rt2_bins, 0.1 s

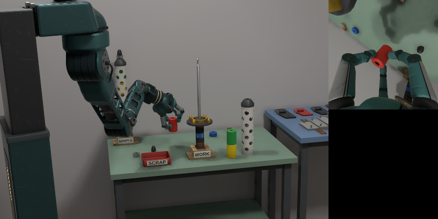R 525 461 120, 43 39 -82, -89 36 -29, 36, tips 0 -29 152, 19 11 150, -25 14 152. Base. Camera -251 -1392 721, 36 90 -26, 92 -38 -4

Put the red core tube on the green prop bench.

0 128 131 115 127 128 124 217 128 128 128 128 128 128 128 128 128 128 128 128
